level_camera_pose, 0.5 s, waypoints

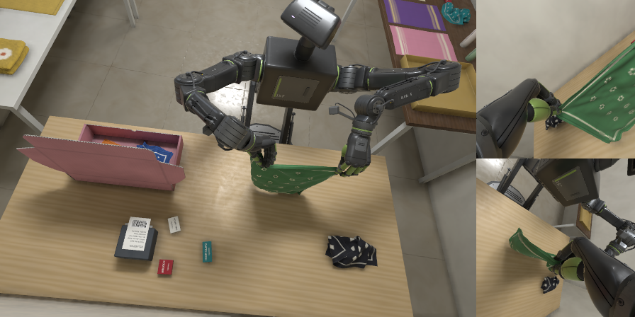R 143 745 339, 30 86 -41, 57 19 80, 0, tips 13 48 124, 23 52 126, 3 45 125, -13 47 122, -28 49 109. L 413 765 330, -5 97 -24, 16 24 96, 0, tips 14 -45 125, 22 -52 126, 6 -50 127, -12 -47 121, -28 -49 109. Base. Camera 1082, 9 90 42, 100 -10 0
R536686335530586459557519580000t500500500i500500500m500500500r500500500l500500500 L603691332495597476516524596000t500500500i500500500m500500500r500500500l500500500 B500500500

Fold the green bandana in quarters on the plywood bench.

R535687336539584462550515585000t507530484i496478490m502492496r500501500 L607687331499595470508530595000t505466483i496522490m499512493
